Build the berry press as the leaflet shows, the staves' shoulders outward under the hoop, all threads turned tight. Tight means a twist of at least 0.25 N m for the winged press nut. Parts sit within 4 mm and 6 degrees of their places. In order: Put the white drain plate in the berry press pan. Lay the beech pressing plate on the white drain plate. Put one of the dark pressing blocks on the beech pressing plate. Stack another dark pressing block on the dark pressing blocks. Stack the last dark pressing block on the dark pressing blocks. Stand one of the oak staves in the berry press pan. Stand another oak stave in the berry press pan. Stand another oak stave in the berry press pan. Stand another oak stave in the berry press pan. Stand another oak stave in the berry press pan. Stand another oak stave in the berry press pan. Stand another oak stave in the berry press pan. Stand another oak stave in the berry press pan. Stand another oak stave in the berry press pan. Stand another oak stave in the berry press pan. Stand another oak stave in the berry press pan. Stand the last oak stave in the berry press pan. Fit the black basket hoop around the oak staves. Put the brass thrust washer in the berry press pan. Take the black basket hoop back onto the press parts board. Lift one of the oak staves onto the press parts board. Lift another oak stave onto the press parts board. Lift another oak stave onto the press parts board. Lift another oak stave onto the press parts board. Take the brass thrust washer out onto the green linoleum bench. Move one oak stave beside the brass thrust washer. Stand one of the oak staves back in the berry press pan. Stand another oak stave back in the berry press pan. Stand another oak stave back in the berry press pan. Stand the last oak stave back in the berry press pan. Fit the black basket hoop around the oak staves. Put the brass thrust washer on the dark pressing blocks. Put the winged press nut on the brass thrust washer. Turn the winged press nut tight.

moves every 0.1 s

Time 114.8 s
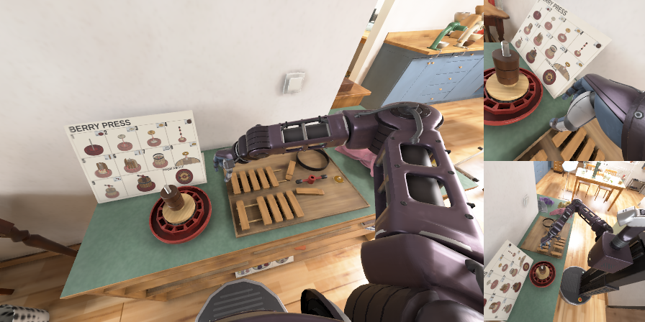C548 R487602333480597484433498575027t513510605i513564606m505537562r492534555l482533550e576544311

R560523522508487491500i500499500m501500500r500500501l500499500
R561523522509488491500i500502500m500500501
R561524521510488491500t500503500m500500501e529502478
R561524521510487491500
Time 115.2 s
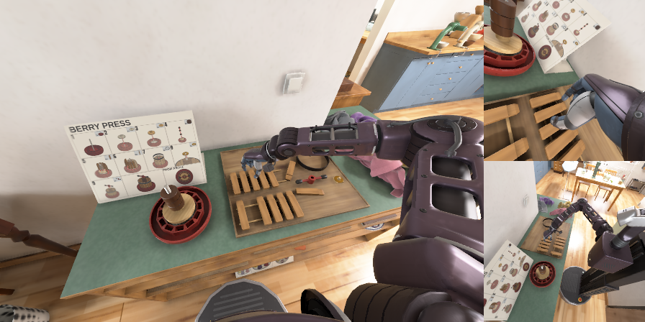C548 R508611341491599492423499564023t513514605i513562605m505537563r492534556l482532550e589546303

R560523522510487492500l500501500
R561524522510487492500
R561524521510487493500
R556521519510488494500
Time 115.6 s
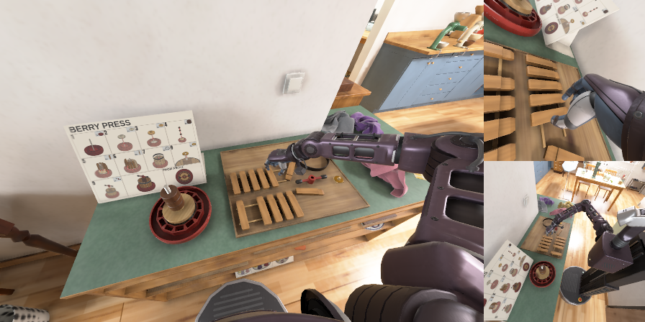C548 R535621351502600506412499548022t513515605i513563605m505537563r492534556l482533550e597550296

R547518516509490495500
R534513512507493496500
R522508508505495497500
R511504504
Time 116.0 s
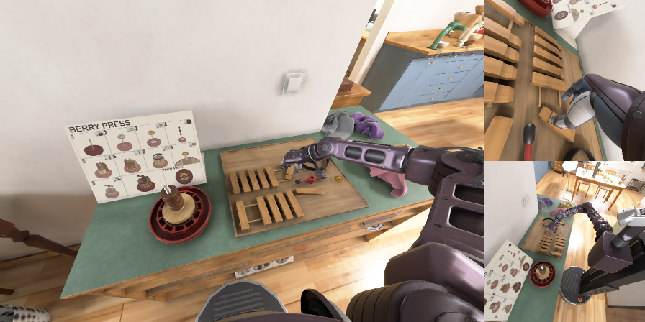C548 R549627357506599515408499539022t513515605i513563605m505537563r492534556l482533550e600555292

hold
hold
hold
hold
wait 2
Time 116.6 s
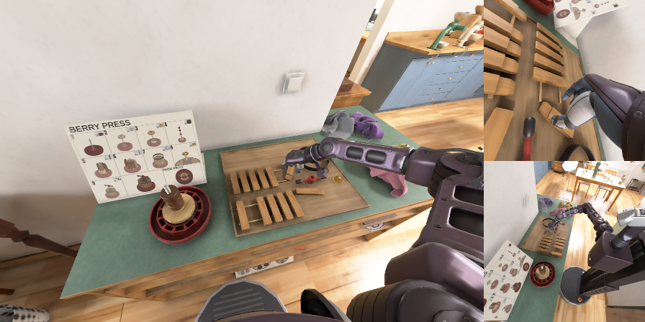C548 R551627358506598516407500538022t513515605i513563605m505537563r492534556l482533550e600556292

R498499500
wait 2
R499499499
hold
R499500498
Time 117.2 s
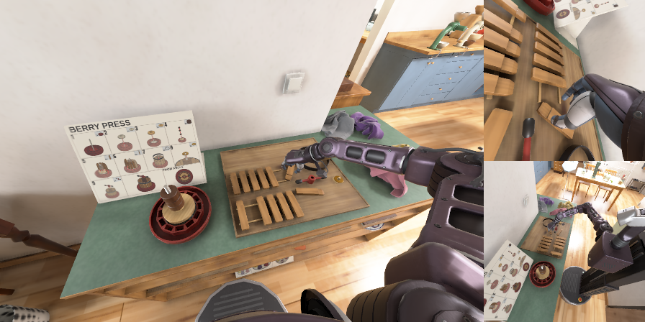C548 R551627358506598516407500538022t513515605i513563605m505537563r492534556l482533550e600556292

R499504498e499498501
R498508497
R497514496500499500500
R497519495
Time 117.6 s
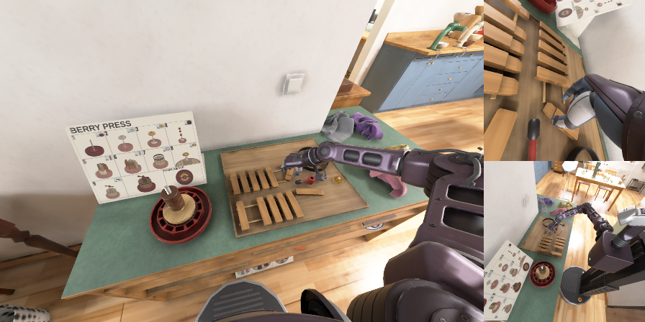C548 R550632357506599516407500537022t513515605i513563605m505537563r492534556l482533550e599557293

R498519497
R500516499
R500512500
R499507500
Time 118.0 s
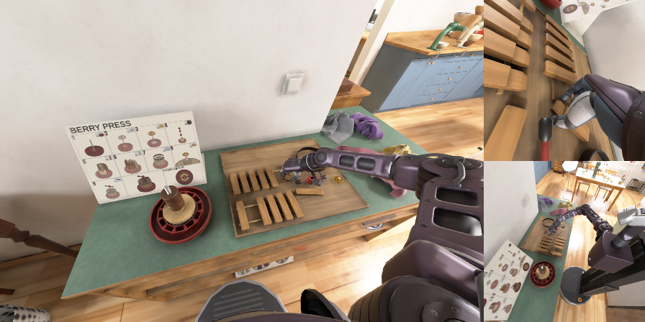C548 R550638356506599516407500537022t513515605i513563605m505537563r492534556l482533550e598560293

R499503500
hold
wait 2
Rt500506500i500495500
hold
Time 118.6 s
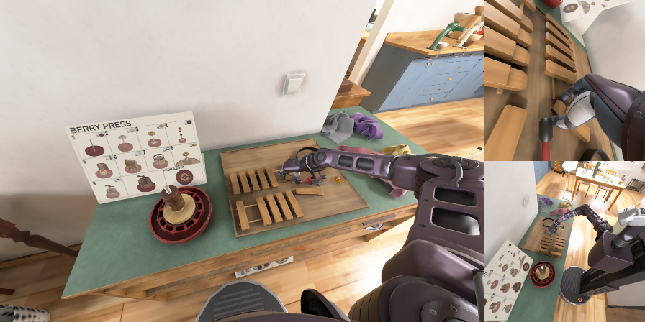C548 R550638357506598516407500537022t513515605i513563605m505537563r492534556l482533550e598561294

Ri500495500
Rt500506500i500495500
Rt500506500i500495500
Rt500507500i500495500
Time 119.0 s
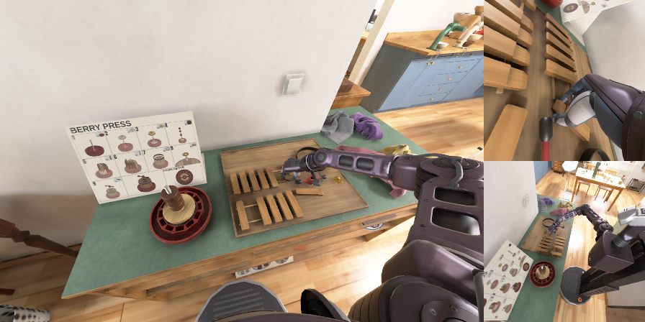C548 R550638357506598516407500537015t512519605i513556606m505537563r492534556l482533550e598561294

Rt500505499i500498500
Rt500506499i500496499m500500499r500500499l500500499
R499499500m500500498r500500498l500500498
R499496500t501505499m500500497r500500497
R500490502499500500500
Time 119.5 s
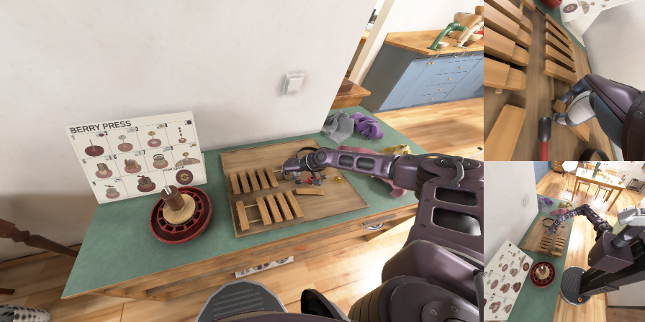C548 R550638357506599516407500537013t512520605i512555606m505537561r492534554l482533549e598560294

R501484504
R502477507498500501500
R503473510
R505468515
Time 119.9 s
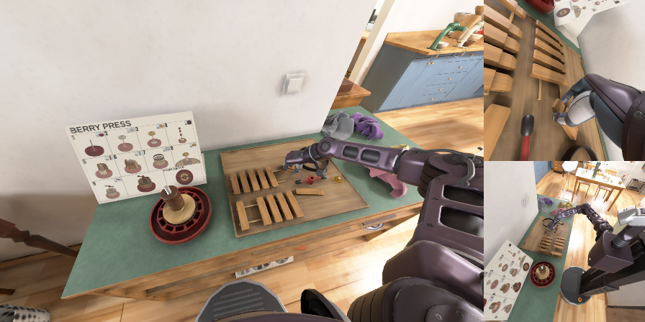C548 R551629360505599514407500537013t513520605i512555606m505537560r492534553l482533548e598558294

R507466518499500500500e497489505
R507464519e496487505
R506462518e495487507
R505462515e497486505
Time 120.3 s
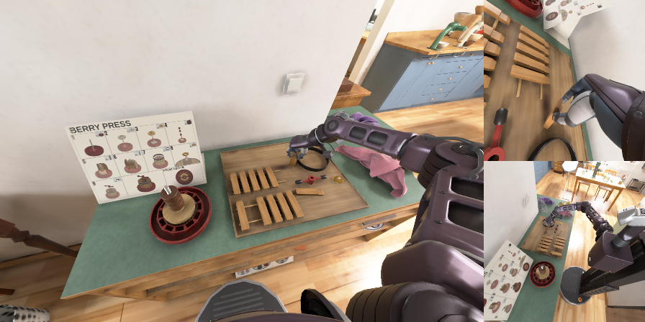C548 R554615367505599513407500537013t513520605i512555606m505537560r492534553l482533548e597553295

R505464512
R503470508
R502478505
R500487503
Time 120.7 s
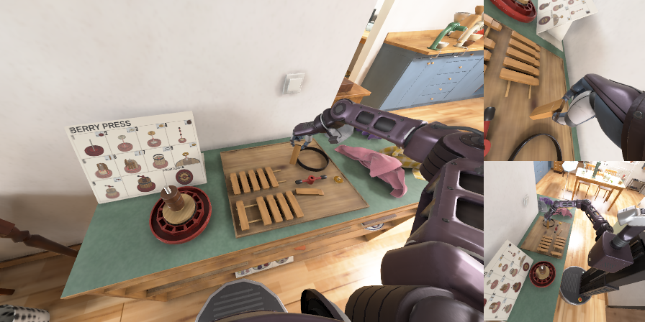C548 R556604371505599513407500537013t513521605i512555606m505537560r492534553l482533548e596549297

R500494501
Rt499504499i501496499m500500499r499500499l501500499
hold
hold
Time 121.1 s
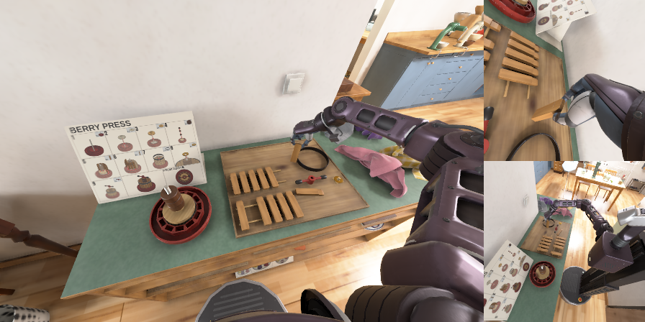C548 R556604371505599513407500537013t512521605i513555606m505537559r491534552l482533548e595549297

R491499497500498500500t500505499i501495499
R481499495500495500500t501506499m500500499l500501499
R465498493500491500500i501494499m500500498r500501499
R452497490500488500500i500494498r500501498
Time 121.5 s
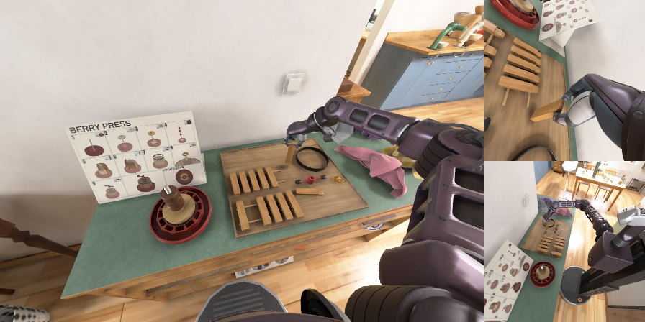C548 R547604369504599513404500530013t512520605i513555606m505537558r491535552l482534547e594549298

R438496488500485500500l500500499e481496517
R430496486500483500500m500500499e475495521
R427496485500481500500e469496524
R426496485500481501500e465496524
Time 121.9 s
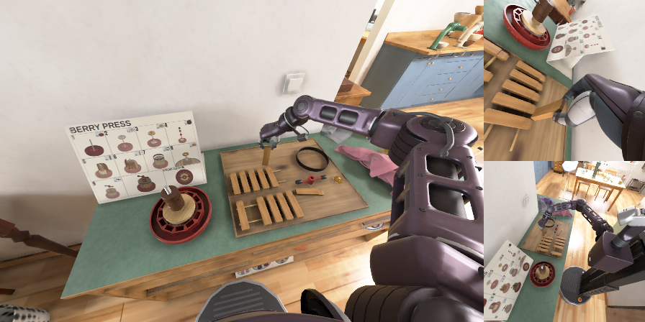C548 R521602364501599514400500507013t512520605i513555605m506537557r491535550l482534546e585547306

R426496485500481501500
R427495483500481501500
R428496479500481500500
R430496475500481501500e454500518
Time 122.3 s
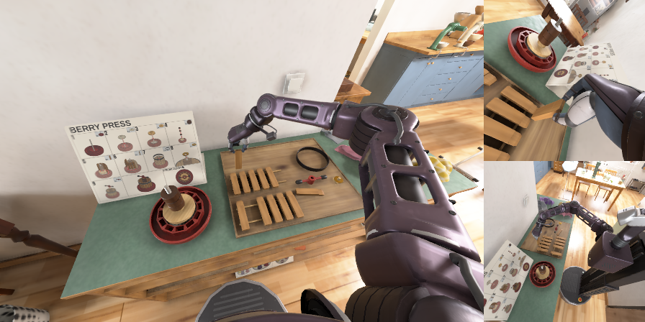C548 R493601357497599513402500481013t512520605i513555605m506537557r491535550l482534546e568547315

R431496471501481501500e453497515
R433495468500482501500t500507499i501493499
R433496465500481500500i501494499l501500499
R433496463500481500500
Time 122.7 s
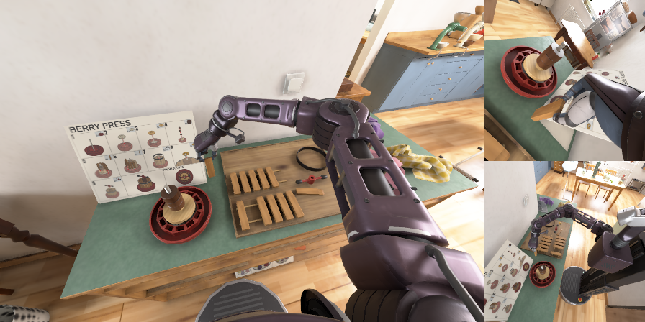C548 R467599345494599512410499457013t512521605i513555606m506537556r491535550l482534545e550547320

R433496463500481501500e444502502
R435496464500482501500t501508498i501492498m500500499e441501498
R441499468500484500500t501509498i501491498r500500499e442504494
R449502472500486501500t501510497i501490497m500501498r500501498l500501499e447508492
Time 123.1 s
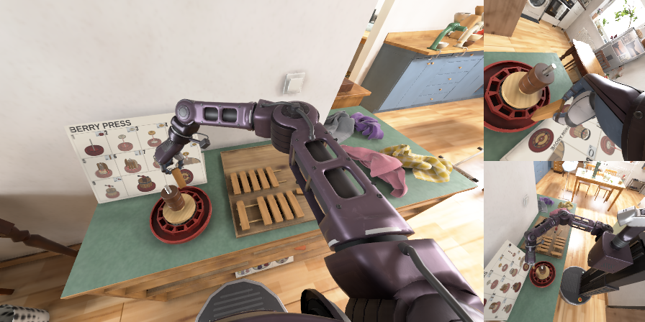C548 R444599331491599510422499437012t512521605i513555606m506537556r491535550l482534545e527548319

R463507479500490501500t501511497i502489496e461510492
R476509486501493501500t501512497i502487496m500501498r500501498l500501499e474512494
R489509493t501513497l500500499
R497507497t501509498i501492498l500500499e496510499
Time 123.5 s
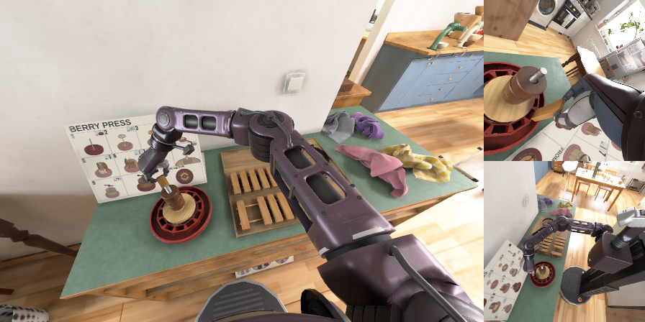C548 R435601327489599510428499431013t512521604i513555605m506538553r492536548l482535544e516551316

R500503499500500500500t501506499i501494499e499507500
R500501499m500499501r500499501l500500501
Rm500499502
Rr500499502l501499502
hold
